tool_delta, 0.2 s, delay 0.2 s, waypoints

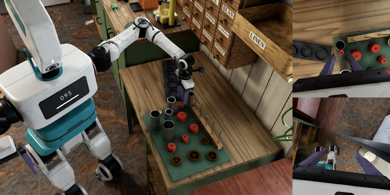R -423 732 358, 0 100 0, -84 0 -55, 128. L 176 1042 985, -1 100 1, 33 1 -95, 49. Base. Camera 1128, -1 72 69, 100 2 0

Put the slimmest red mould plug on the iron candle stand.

R501505500499500500500 L500500524500500500500 B499500500
